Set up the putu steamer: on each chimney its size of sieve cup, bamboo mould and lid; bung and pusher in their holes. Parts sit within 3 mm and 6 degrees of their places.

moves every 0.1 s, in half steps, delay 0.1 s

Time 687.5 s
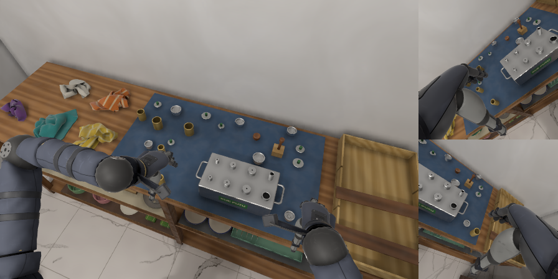C554 R556667302500600500544500590096t515488623i521606624m504606625r487607622l472604602e555611199 L463662334500600500456500410096t515512623i521394624m504394625r487393622l472396602e379633338

hold
B504500501
B513500503
B526500506
B539500509
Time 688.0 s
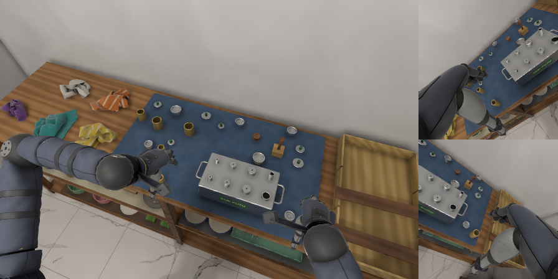C554 R557666304500600501543499590096t515488623i521606624m504606625r487607622l472604602e556611202 L464661336500600500457500410096t515512623i521394624m504394625r487393622l472396602e379633340

B549501512
B556501514
B561501513
B562501513
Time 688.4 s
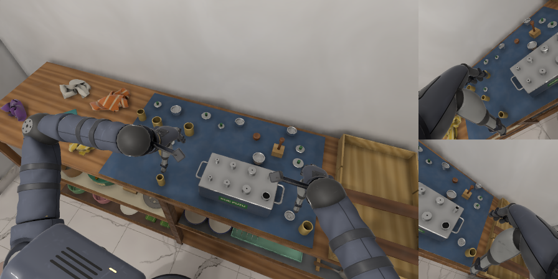C554 R563667331500600500540500592096t515488623i521606624m504606625r487607622l472604602e565611225 L469662359500600500460500408096t515512623i521394624m504394625r487393622l472396602e384633357

B560501513
B555501512
B548500510
B538500508
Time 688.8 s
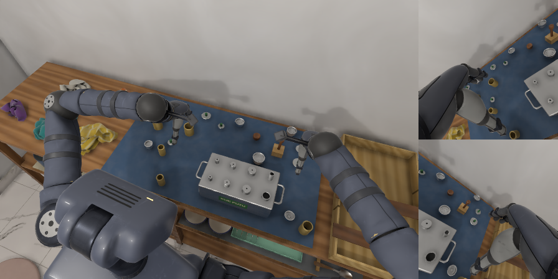C554 R569667359500600500536500593096t515488623i521606624m504606625r487607622l472604602e576611254 L475662384500600500464500407096t515512623i521394624m504394625r487393622l472396602e389633379

B526500507
B512500504
B503500495
B499500480
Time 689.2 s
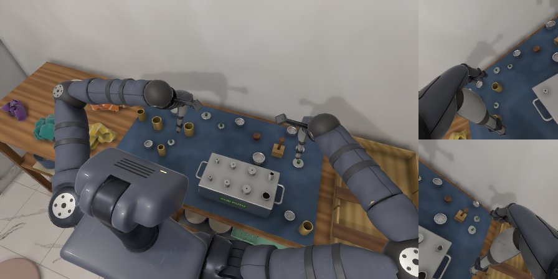C554 R572667370500600499535501594096t515488623i521606624m504606625r487607622l472604602e580611267 L476662393500600499465499406096t515512623i521394624m504394625r487393622l472396602e391633389

R500498494 B499500463
R506502498 L506500500 B500500448
B500500439
B500500434
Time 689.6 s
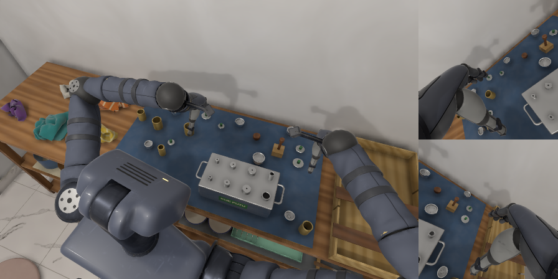C554 R582667354500600500546500589096t515488623i521606624m504606625r487607622l472604602e579611255 L490662389500600500454500411096t515512623i521394624m504394625r487393622l472396602e403633394

R499498496 B500500435
L497498497 B500500441
B500500452
B500500467
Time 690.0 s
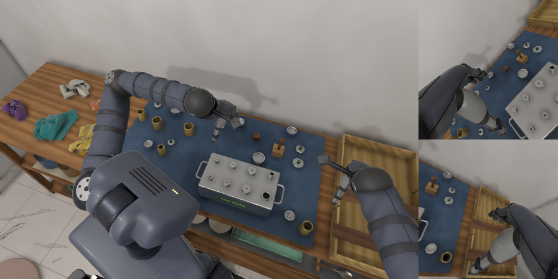C554 R594667328500600500562500579096t515488623i521606624m504606625r487607622l472604602e572612231 L511662379500600500438500421096t515512623i521394624m504394625r487393622l472396602e427633402

R500500504 B500500483
R498500505 L495500504
hold
hold
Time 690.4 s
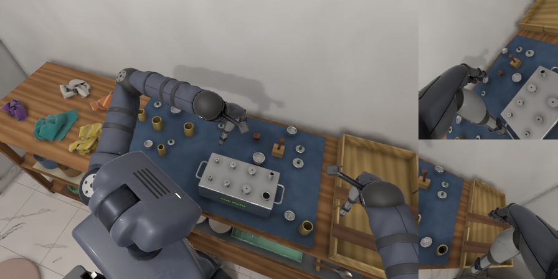C554 R597667322500600500565500576096t515488623i521606624m504606625r487607622l472604602e569612223 L516662377500600500435500424096t515512623i521394624m504394625r487393622l472396602e435633404

hold
hold
hold
Lr500504501
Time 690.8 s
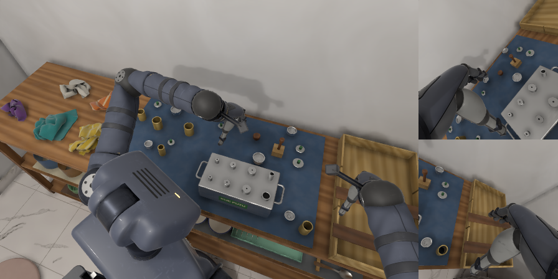C554 R596667322500600500565500576096t515488623i521606624m504606625r487607622l472604602e569611224 L515662377500600500435500424096t515512623i521394624m504394625r487393622l472396602e435633404

Li501500500m501500500r500524499l501512505
Li502500500m502500500r501558481l505543504
Lr502560455l507563481
Li502500500r502539451l505550456
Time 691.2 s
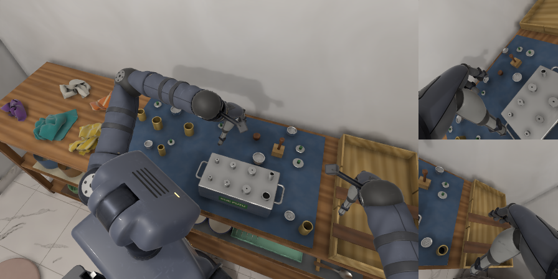C554 R596667322500600500565500576096t515488623i521606624m504606625r487607622l472604602e569611224 L515662377500600500435500424096t515512623i522395624m505394625r487437613l475425609e435633404

Ll503523458
Lr501501488
Ll500499491
L501500502t500495501i500509501m500506500r501499495l500499495
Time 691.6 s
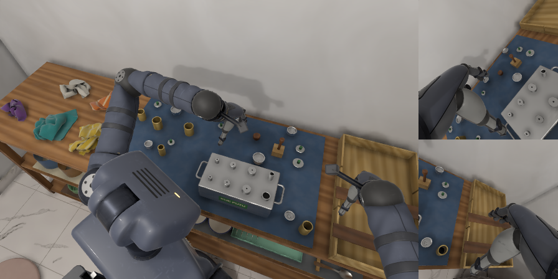C554 R596667322500600500565500576096t515488623i521606624m504606625r487607622l472604602e569611224 L515662377500600500435500424096t515512623i524395624m506394625r490461571l479462564e435633404

L507502506t500488501i500515501m500512500r500499496
L515510511500502500500i500514500m500512500
L526530518500506500500t500489500i500504500m500511500
L535552525500508500500t500494500i500502500m500505500
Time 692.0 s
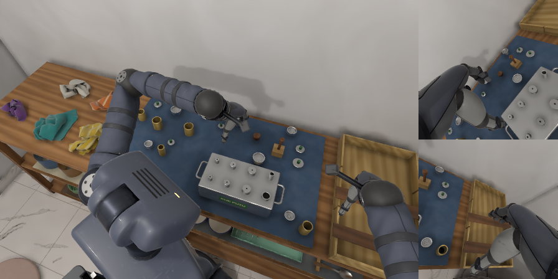C554 R596667322500600500565500576096t515488623i521606624m504606625r487607622l472604602e569611224 L518663379500600500434500425078t515501624i524410625m506406625r490460567l478461560e435634404

L539568530500510500500t500497500i500502500m500501500
L542578533500514500500t500493501i500505500m500502500r500500498l501500499
L542582533500516500500t500499500i500501500r500500499l501500500
L542582531501516497500i500499500e505544507
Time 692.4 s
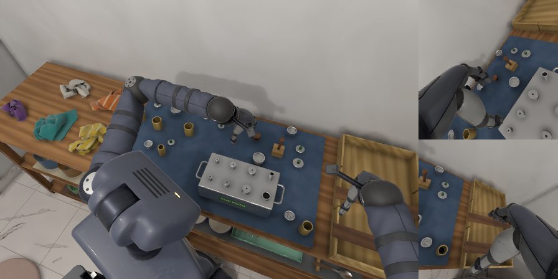C554 R596667322500600500565500576096t515488623i521606624m504606625r487607622l472604602e569611224 L527679386499600500427499431068t515494625i524412625m506410625r490460566l479461559e438643406

L541584530501516497500r500500501l500500501
L541584530499518498500
L542584531499518498500
L540584532501518497500
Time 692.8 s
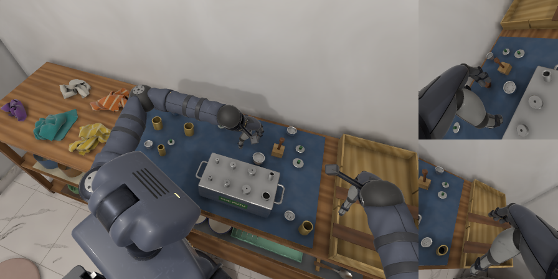C554 R596667322500600500565500576096t515488623i521606624m504606625r487607622l472604602e569612224 L536697392499600500419499441070t515495624i524411625m506411625r490460566l479461560e440654407

L538586528502518499500e515540499
L538586528500516500500
L538584528499516498500
L536584527501516497500
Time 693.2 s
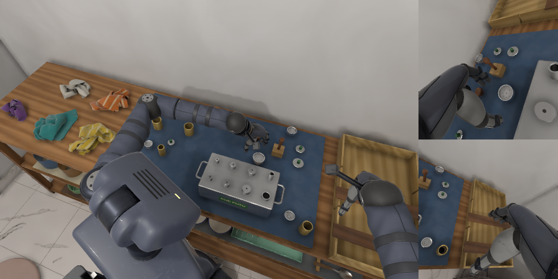C554 R596667322500600500565500576096t515488623i521606624m504606625r487607622l472604602e569612224 L544716399499600500412499452070t515496624i524411625m506411625r490460566l479461560e444663407

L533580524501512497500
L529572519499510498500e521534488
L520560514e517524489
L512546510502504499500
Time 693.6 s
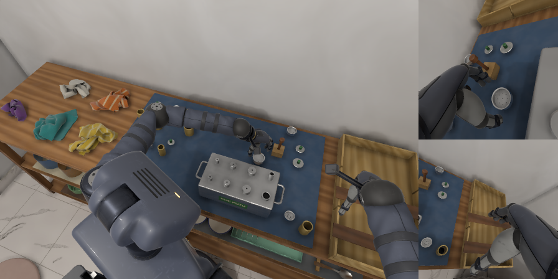C554 R596667322500600500565500576096t515488623i521606624m504606625r487607622l472604602e569612224 L551733404499600499408499461070t515496624i524411625m506411625r490460566l479461560e449672404

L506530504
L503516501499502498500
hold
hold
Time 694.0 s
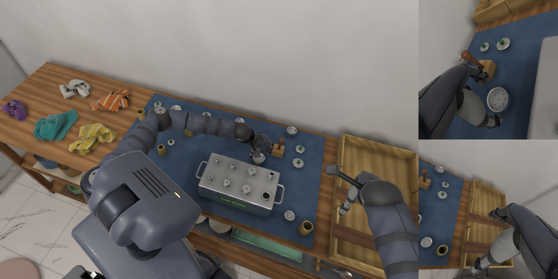C554 R596667322500600500565500576096t515488623i521606624m504606625r487607622l472604602e569611224 L552739405500600500407500462070t515496624i524411625m506411625r490460566l479461560e451676403

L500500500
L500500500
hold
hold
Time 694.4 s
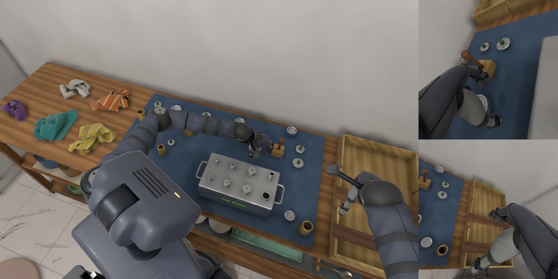C554 R596667322500600500565500576096t515488623i521606624m504606625r487607622l472604602e569611224 L552739405500600500407500462070t515496624i524411625m506411625r490460566l479461560e450676403

hold
L498488505
L496478517
L491478540
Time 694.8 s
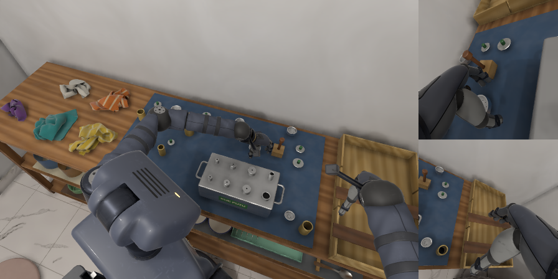C554 R596667322500600500565500576096t515488623i521606624m504606625r487607622l472604602e569611224 L552737406500600500407500462070t515496624i524411625m506411625r490460566l479461560e450676403

L487486556
L487502556
L489516545503500501500
L492522524
